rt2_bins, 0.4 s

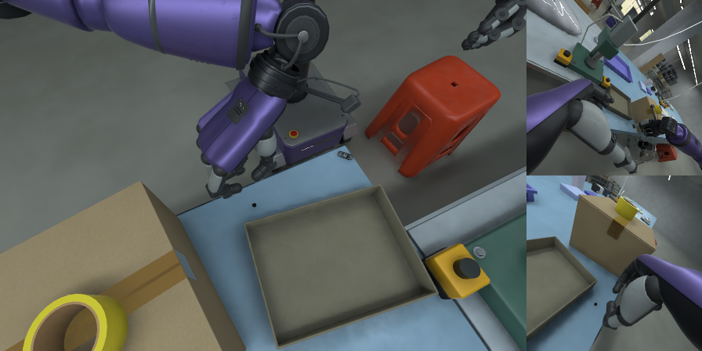R 684 -504 96, 9 -1 -100, 17 -99 2, 12, tips 30 54 196, 30 109 198, 11 76 130, -17 70 116, -37 68 104. L 573 56 333, -12 -98 -17, -93 5 35, 168, tips 26 18 216, 37 -182 218, 7 -183 219, -22 -184 213, -49 -181 180. Camera 941 -565 669, -40 16 -90, 41 91 -2

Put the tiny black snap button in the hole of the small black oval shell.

0 128 128 98 128 146 129 237 128 128 128 128 128 128 128 128 128 128 128 128 128 128 128 128 128 128 128 128 128 0 128 128 128 128 128 128 128 128 128 128 128 128 128 128 128
